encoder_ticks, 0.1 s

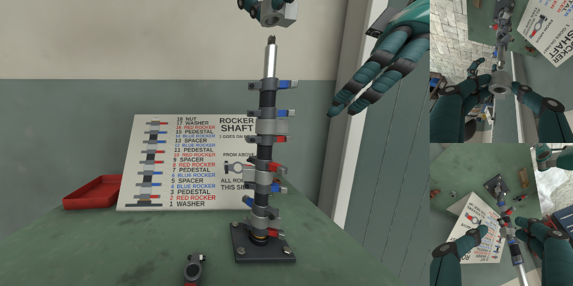R joints -22 117 56 118 134 -55 -116, 425 -204 279, 12 56 -82, -89 42 16, 43, tips 0 -30 145, 12 29 146, -12 30 146. L joints 150 53 -84 98 -56 64 93, 447 -88 431, 13 -51 -85, 97 25 0, 28, tips 0 22 145, 12 -23 146, -12 -22 146. Torso joints 383. Base. Head 0 11. Camera 188 0 262, 98 0 -19, 0 -100 0
1796,3381,2690,3392,3575,1417,723,43,0,-30,145,12,29,146,-12,30,146,3750,2646,1096,3160,1415,2771,3109,28,0,22,145,12,-23,146,-12,-22,146,383,0,0,2048,2048,2172

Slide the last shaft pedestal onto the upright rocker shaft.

1796,3381,2690,3392,3575,1417,722,43,0,-31,145,12,29,147,-12,30,146,3746,2647,1095,3164,1414,2768,3109,13,0,8,140,12,-10,143,-12,-11,143,383,0,0,2048,2048,2172
